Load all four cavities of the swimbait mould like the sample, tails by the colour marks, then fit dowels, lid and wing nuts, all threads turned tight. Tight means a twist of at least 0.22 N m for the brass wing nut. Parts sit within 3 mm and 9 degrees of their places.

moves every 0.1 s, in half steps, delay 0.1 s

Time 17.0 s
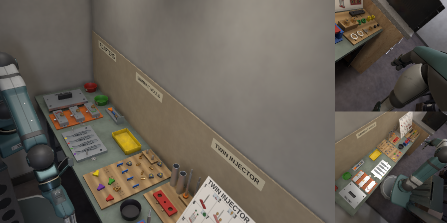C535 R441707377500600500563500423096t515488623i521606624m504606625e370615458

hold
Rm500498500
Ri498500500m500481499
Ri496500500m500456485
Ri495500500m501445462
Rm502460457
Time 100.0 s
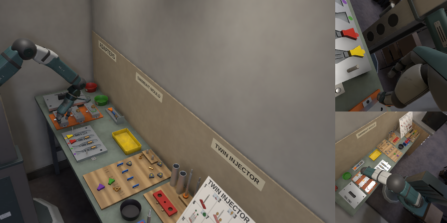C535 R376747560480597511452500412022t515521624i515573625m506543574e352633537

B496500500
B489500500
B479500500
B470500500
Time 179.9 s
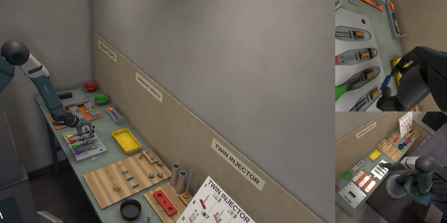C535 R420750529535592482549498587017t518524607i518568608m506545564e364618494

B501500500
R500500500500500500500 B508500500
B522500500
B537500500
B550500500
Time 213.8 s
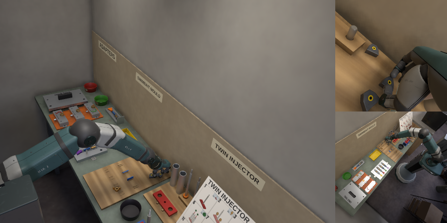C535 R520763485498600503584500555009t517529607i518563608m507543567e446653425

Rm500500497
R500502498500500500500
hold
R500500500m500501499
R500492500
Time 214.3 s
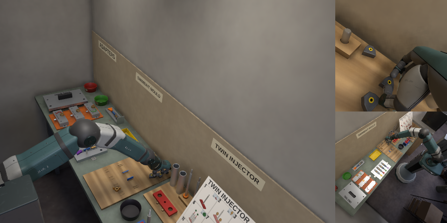C535 R520763485496600506586500551009t517529607i518563608m507543564e446653425

R498482498
R484468491
R466464483
R436470471500498500500
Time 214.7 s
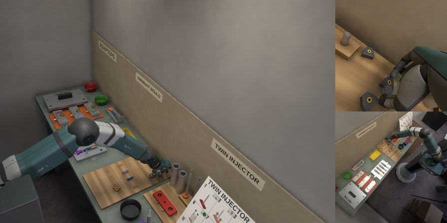C535 R518759483496600506586500551009t517529607i518563608m507544563e443646423

R409482458500496500500
R395490451498494500500
R391492450498494500500
R396492453498494500500
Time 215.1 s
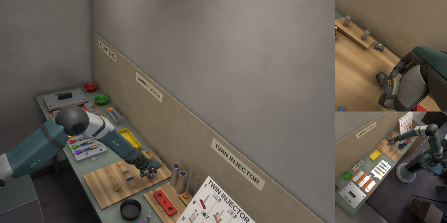C535 R502755476496600506585500553009t517529607i518563608m507544563e437635420

R407492458498494502500
R425494467498496502500
R444496475
R469500488500498500500
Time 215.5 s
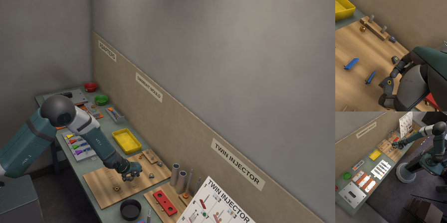C535 R483754467496600506583500556009t517529607i518563608m507544563e429625417

R489500496
hold
hold
B503500500
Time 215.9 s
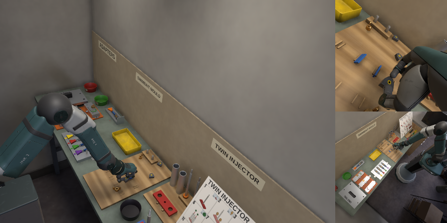C535 R479754465496600506582500557009t517529607i518563608m507544563e428624416

B511500500
B522500500
B534500500
R498500502 B545500499
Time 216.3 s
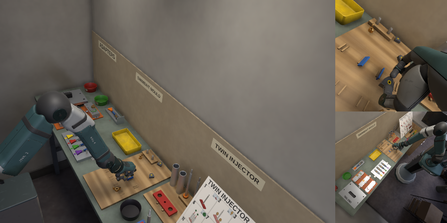C535 R475754470496600506582500557009t517529607i518563608m507544563e423624423

B554500499
B561500499
B565500499
B567500498
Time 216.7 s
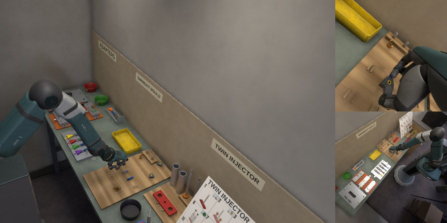C535 R464754486496600506582500557009t517529607i518563608m507544563e412624437

B566500499
B564500499
B561500499
B554500499
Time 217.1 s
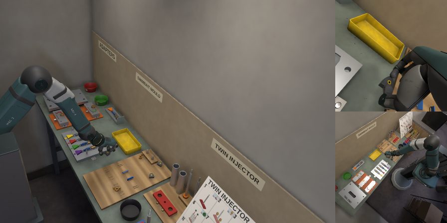C535 R448754509496600506582500557009t517529607i518563608m507544563e396624460

B546500499
B535500500
B524500500
B511500500
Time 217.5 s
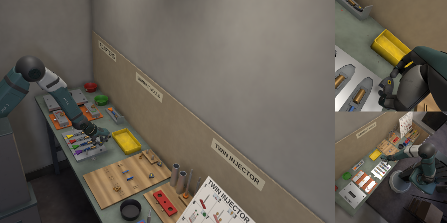C535 R436754525496600505583500556009t517529607i518563608m507544563e385624476

hold
hold
hold
hold
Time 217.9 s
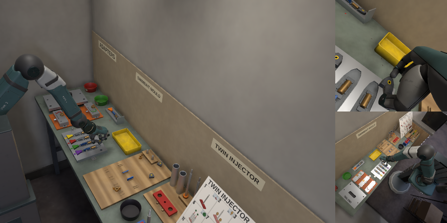C535 R435754527496600506583500556009t517529607i518563608m507544563e383624478

hold
hold
R493516506
R488532511500498502500
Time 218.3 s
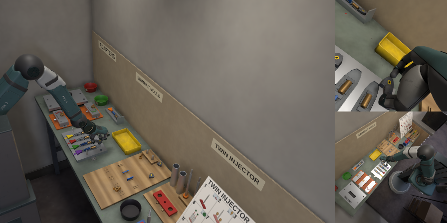C535 R435754527496600506583500556009t517529607i518563608m507544563e383624478

R490538510
R495530503
R498516500
hold
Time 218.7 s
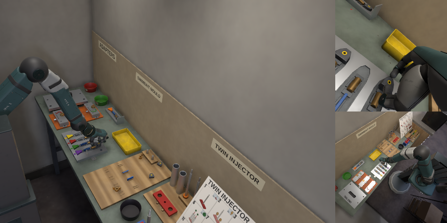C535 R433761529495600506582501557009t517529607i518563608m507544563e386628482

hold
hold
R498502500
hold
R500504500
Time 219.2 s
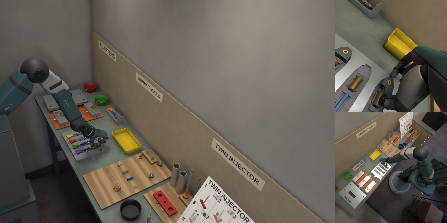C535 R433761529495600506582501557009t517529607i518563608m507544563e386629482

R500504500
R500506500
R500506500
R500504500
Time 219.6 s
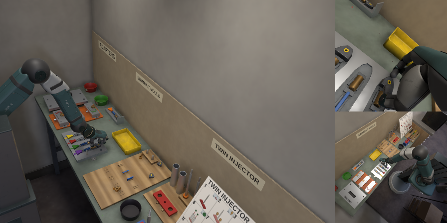C535 R433762529495600506582501557009t517529607i518563608m507544563e387629483

hold
hold
Rt500502498i501497499
Rt500499500i500499500
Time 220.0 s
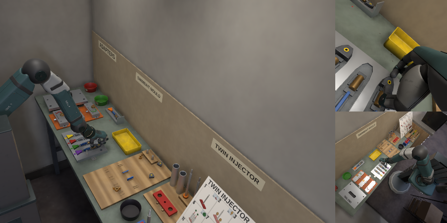C535 R433763529495600506582501557009t517529607i518563608m507544563e387630483

Rt500498500i500502500
Rt499496500i499504500
hold
hold
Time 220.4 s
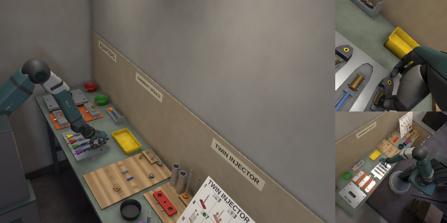C535 R433763529495600506582501557014t517526607i517566608m507544563e387630483

Rt500498501i500501500
hold
R500496500
R500488500
R494480511502500500500t500494499i499507499m500499505
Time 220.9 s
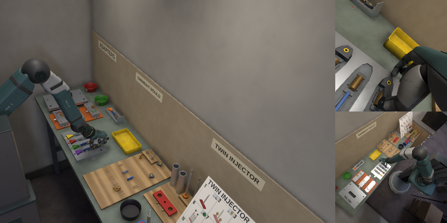C535 R433762529495600506582501557016t517524607i517567608m507544563e387630483

R482478532507500503500t500495499m500499507
R469480558509500504500m500499507
R458484583513500505500m500500506
R451488596516500507500
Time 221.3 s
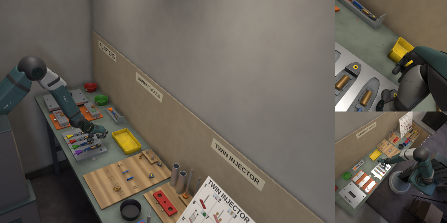C535 R429758538493599511582500557023t517520606i516574607m507543570e383627484

R448492603516500509500m500501503
R446492603517500511500
R445492604517502511500
R444490602515502511500
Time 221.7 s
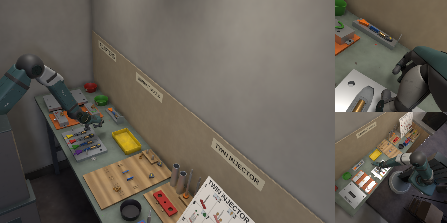C535 R417756562486596524582498557024t517520606i516574607m507544574e376631494

R447490597515502511500
R456492583512502510500
R465494565510502508500
R476496542508502507500
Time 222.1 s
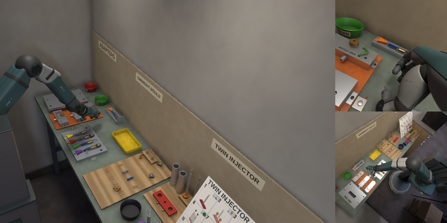C535 R408754580479593532583500556024t517520606i516574607m507544574e371634500

R488498521
hold
hold
hold
B498500500
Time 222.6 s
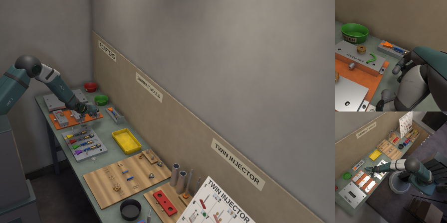C535 R406754583478592533584500555024t517520606i516574607m507544574e371635501

B492500500
B484500500
B475500500
B466500500
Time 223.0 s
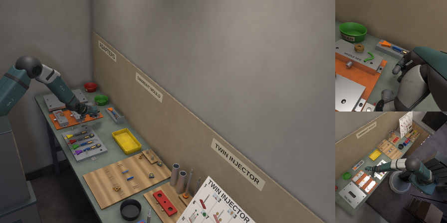C535 R408754580478592533584500555024t517520606i516574607m507544574e373635499

B458500500
B452500499
R500498498 B446500499
B440500500
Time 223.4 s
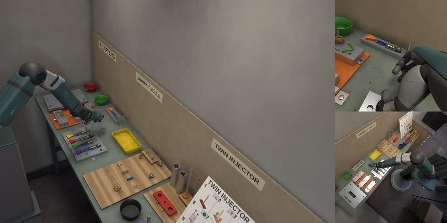C535 R418754567478592533584500555024t517520606i516574607m507544574e382635485

B435500500
B431500500
B429500499
B428500500
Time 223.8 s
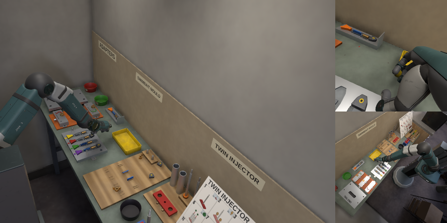C535 R433753544478592534584500555024t517520606i516574607m507544574e398635463

B428500500
B428500500
B430500499
B432500499
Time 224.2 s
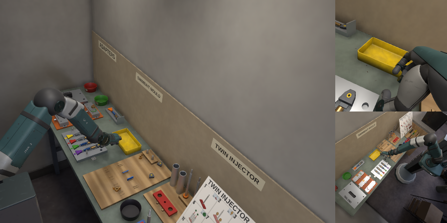C535 R451753519478592534584500555024t517520606i516574607m507544574e415635438

B437500500
B443500500
B449500500
B455500499
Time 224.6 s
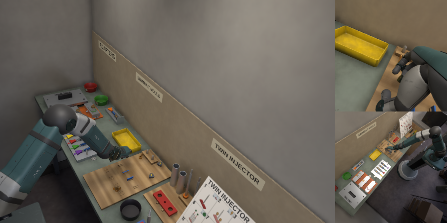C535 R468753495478592534584500555024t517520606i516574607m507544574e434635412

B461500500
B470500500
B478500500
B487500500
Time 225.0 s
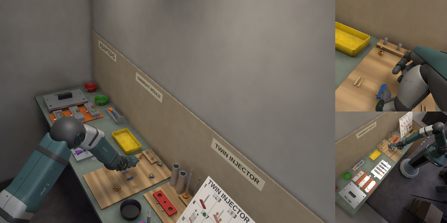C535 R477753483478592534584500555024t517520606i516574607m507544574e441635402

hold
hold
hold
hold
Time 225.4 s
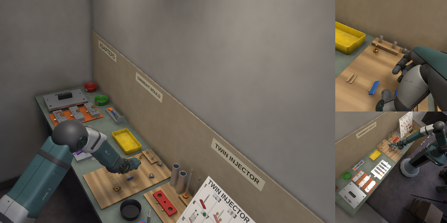C535 R478753481478592534584500555024t517520606i516574607m507544574e443635400

hold
hold
R494512509500498500500
R487526517500496500500
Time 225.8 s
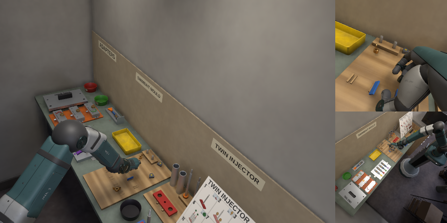C535 R478753481478592534584500555024t517520606i516574607m507544574e443635400

R484536520498494498500
R485536517498494498500
R492532510
R497526505
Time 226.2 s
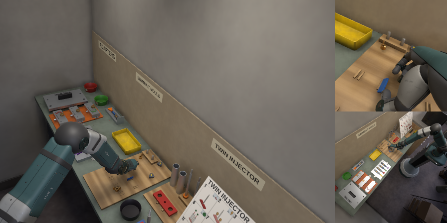C535 R476760484477592532582500558024t517520606i516574607m507544574e443640404

hold
R500504500
hold
Rt500504500i501495500
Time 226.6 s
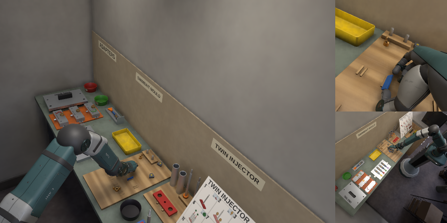C535 R475764485477592532581500558024t517520606i516574607m507544574e443643405

hold
R500498500i501495500
Rt500503500i500495500
Rt500503500i500495500
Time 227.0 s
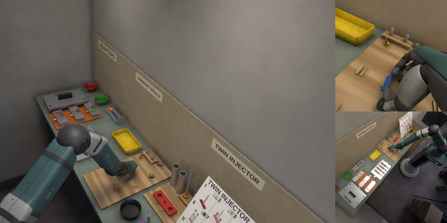C535 R475763485477592532581500558018t517523606i517568607m507544574e443643405

Rt500499500i500499500
Rt500501499i500498499m500500498
Rt500502498m500500497
Rt500504499i500496499m500500497
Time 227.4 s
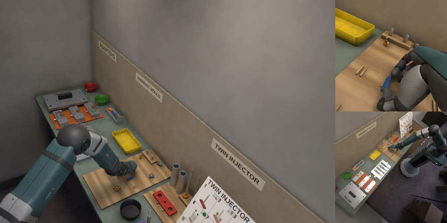C535 R475763485477592532581500558017t517523607i517567608m507544573e443643405

Ri501496499m500500497
Rm500500497
Rm500500497
Rm500500497
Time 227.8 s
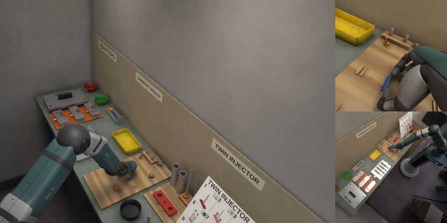C535 R475763485477592532581500558017t517524607i517567608m507544569e443643405

R500496500
R500490500m500500497
R500484500
R500480500
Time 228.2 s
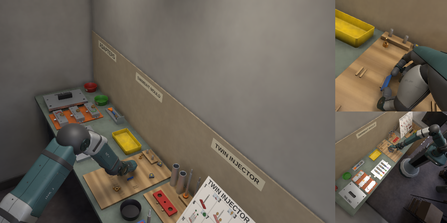C535 R475762485477592532581500558017t517524607i518568608m507544566e443642405

R500486500
R500492500
hold
hold
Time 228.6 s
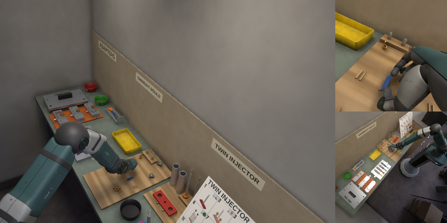C535 R475759485477592532581500558017t517524607i518568608m507544565e443640404

hold
R498496500
R498490500
R500484500
R501480496
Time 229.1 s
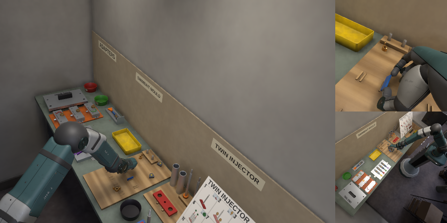C535 R475757485477592532581500558017t517524607i518568608m507544565e442639403

R508472478497500497500
R513466454495498495500
R521466426492496491500
R527468406489496488500
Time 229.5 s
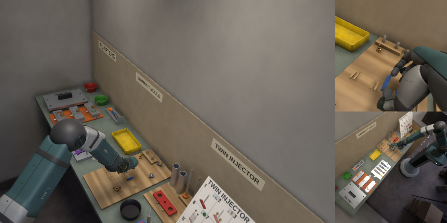C535 R478751476481594529581499559017t517524607i518568608m507544565e442631397

R532468393489496488500
R534466390487498488500
R532466391487498488500
R534468390485498489500
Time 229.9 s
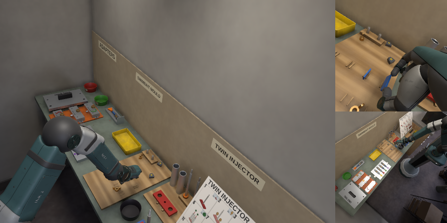C535 R484744453489597521579496561016t517524607i518568608m507544565e442620384

R533468389486500491500
R535468388486502491500
R535468388486502491500
R536468390484502491500
